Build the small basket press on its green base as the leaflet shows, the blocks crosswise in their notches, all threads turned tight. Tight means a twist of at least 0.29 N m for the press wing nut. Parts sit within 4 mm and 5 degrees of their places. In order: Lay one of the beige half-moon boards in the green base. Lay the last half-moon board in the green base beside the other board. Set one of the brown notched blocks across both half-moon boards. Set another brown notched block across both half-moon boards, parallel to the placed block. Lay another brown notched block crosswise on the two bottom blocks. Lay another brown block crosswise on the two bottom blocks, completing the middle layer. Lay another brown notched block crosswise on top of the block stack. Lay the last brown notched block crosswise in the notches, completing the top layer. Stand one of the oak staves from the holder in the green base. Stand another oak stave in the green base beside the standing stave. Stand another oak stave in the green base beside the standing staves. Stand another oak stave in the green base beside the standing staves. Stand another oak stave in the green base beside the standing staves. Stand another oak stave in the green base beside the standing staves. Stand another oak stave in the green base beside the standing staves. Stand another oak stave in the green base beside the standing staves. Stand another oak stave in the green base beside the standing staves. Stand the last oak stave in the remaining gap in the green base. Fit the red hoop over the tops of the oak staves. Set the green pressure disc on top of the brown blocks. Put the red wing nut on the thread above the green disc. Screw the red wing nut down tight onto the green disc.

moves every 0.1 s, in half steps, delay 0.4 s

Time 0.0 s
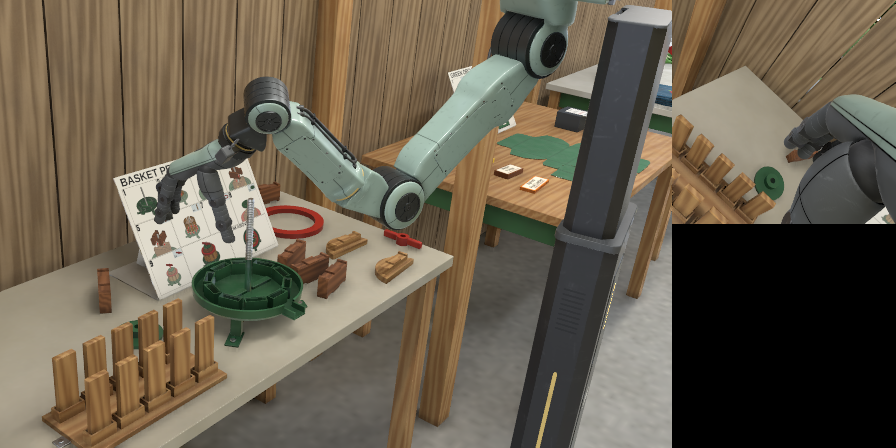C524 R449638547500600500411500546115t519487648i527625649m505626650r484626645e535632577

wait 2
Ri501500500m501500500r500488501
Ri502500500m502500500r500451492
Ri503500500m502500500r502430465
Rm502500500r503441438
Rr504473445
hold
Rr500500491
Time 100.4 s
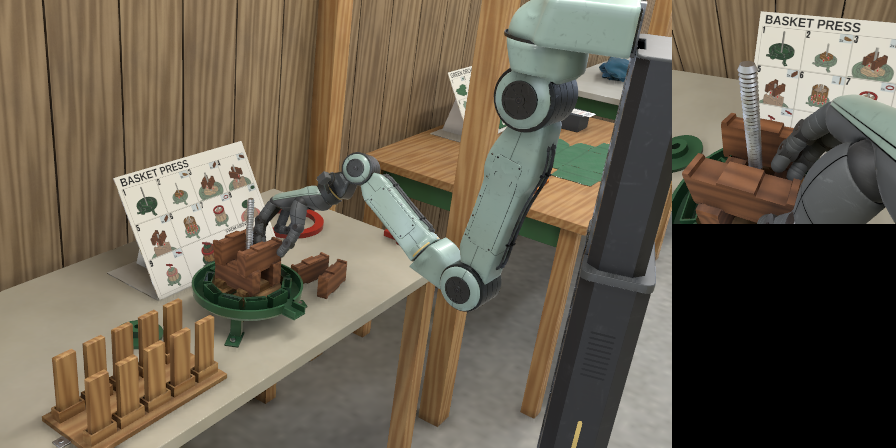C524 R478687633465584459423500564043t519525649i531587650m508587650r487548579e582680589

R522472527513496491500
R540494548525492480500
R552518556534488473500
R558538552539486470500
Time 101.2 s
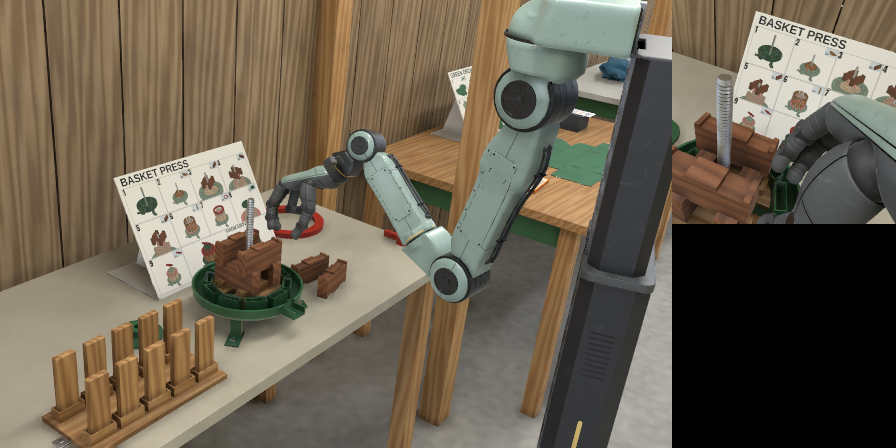C524 R487681642479594473420499560042t519525649i531587650m508587650r487548580e577678595

R544566514546488474500
R536562510545488475500
R527548505537488482500
R517530502526492488500
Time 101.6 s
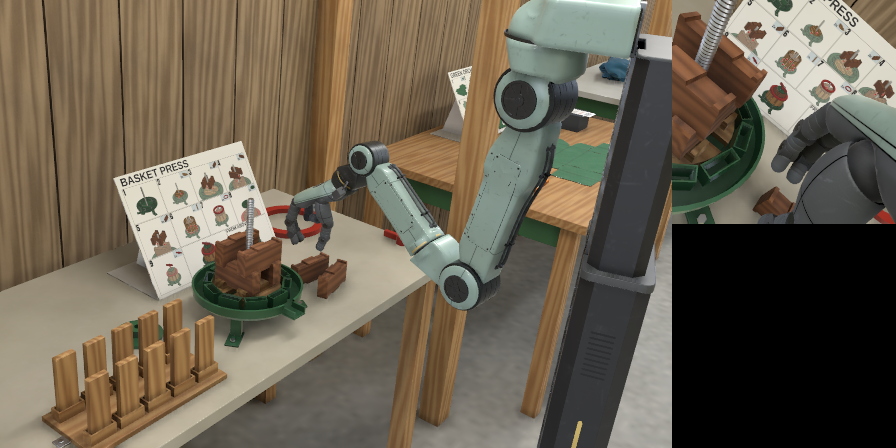C524 R500694652502600504415499552042t519525649i531587650m508587650r487548580e583680589

R508516499514496493500
hold
hold
hold
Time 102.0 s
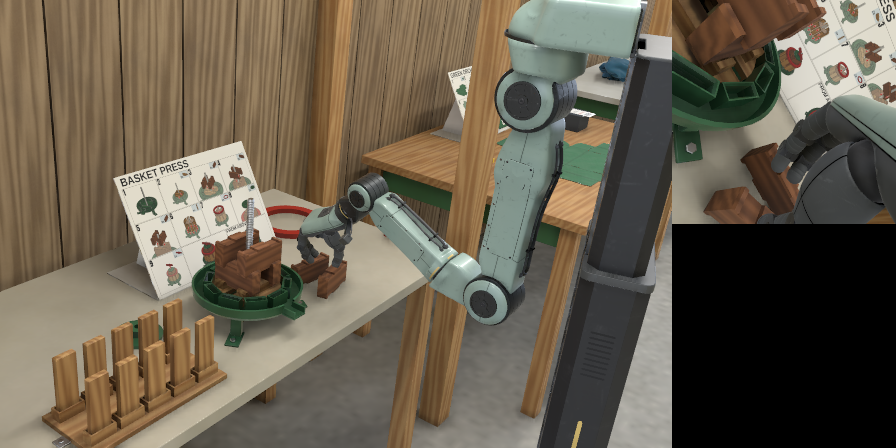C524 R509706656517592535410500544042t519525649i531587650m508587650r487548580e594681579

R499516502t500502500i500497500m500498500
R499532502t500505500i500494500m500495500
R500538500i500494500m500495500
R500536500t500504500i500494500m500495500
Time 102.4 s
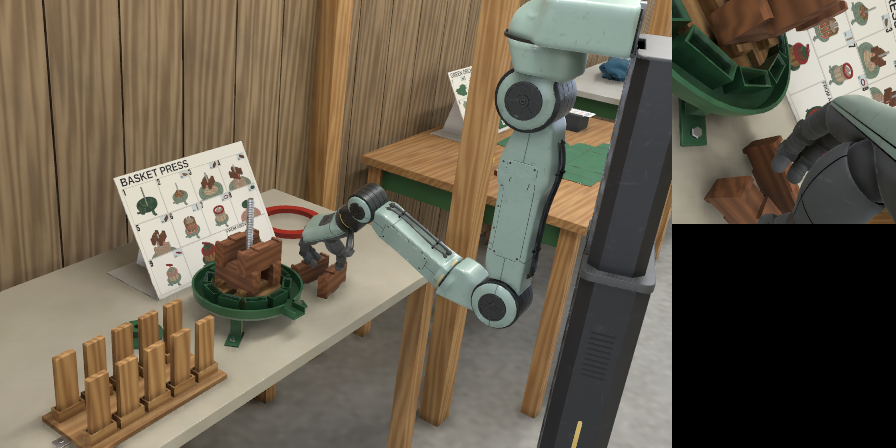C524 R510708656519589541409500542042t519525649i531587650m508587650r487548580e596681577

R500536500t500504500i500494500m500495500
R500532500t500504500i500494500m500495500
R500520500t500504500i500494500m500495500
R500506500t500501500i500494500m500495500
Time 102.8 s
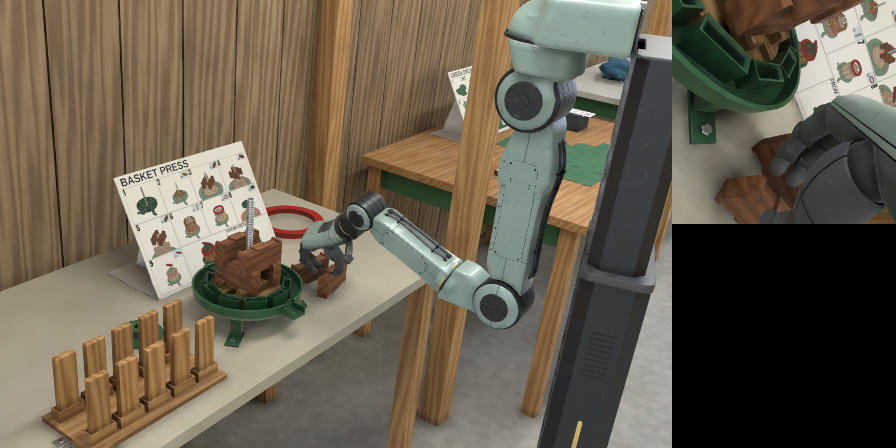C524 R510713656519589541409500543034t519529649i531582650m508583650r487548580e597681577

Rt500499500i500499500m500495500
Rt500502499i500497499m500499499
Rt501514497i499494498m500496498r500500498
Rt502525493i498489496m499492496r500500496
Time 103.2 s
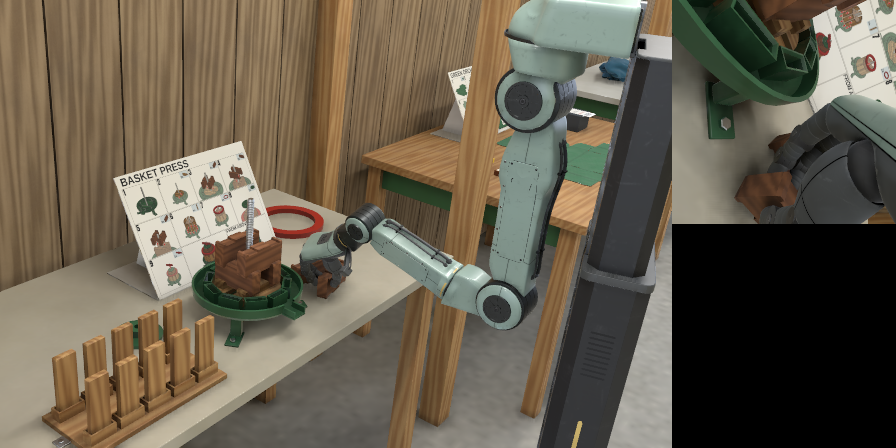C524 R510720656519589541409500542024t519533649i531575650m508577650r487548580e598681576

Rt503530490i497485495m499488495
Rr500500496
Rt504528491m499487495r500500497
Ri498484494r500500497
